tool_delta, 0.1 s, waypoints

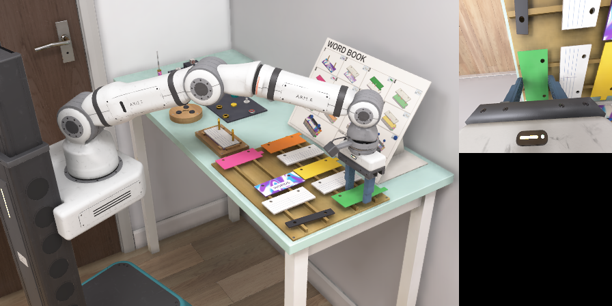R 279 784 1105, 0 100 0, -50 0 87, 52. Base. Camera 810, -2 51 86, 100 4 0

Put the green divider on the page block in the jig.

R507524448500500501499 B501500500
